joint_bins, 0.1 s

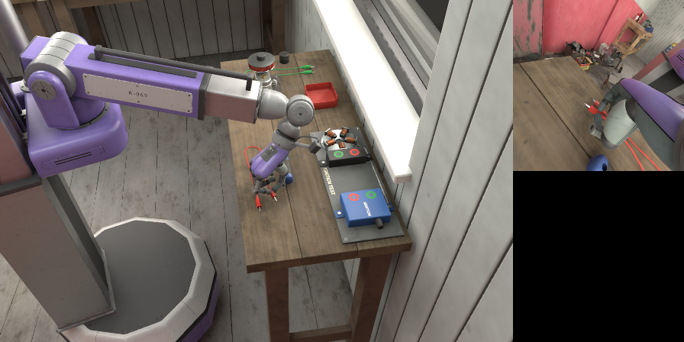R joints 28 80 103 -27 -106 146, 450 -327 27, 2 -14 -99, -99 -12 0, 0, tips 18 37 104, 19 56 103, 6 34 81, -8 30 73, -18 31 66. Torso joints 630. Camera 175 -1084 950, 21 66 -72, 93 -36 -6

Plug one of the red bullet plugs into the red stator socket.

128 129 128 128 127 128 0 128 129 128 128 127 127 128 128 128 128 128 128 128 128 127 128
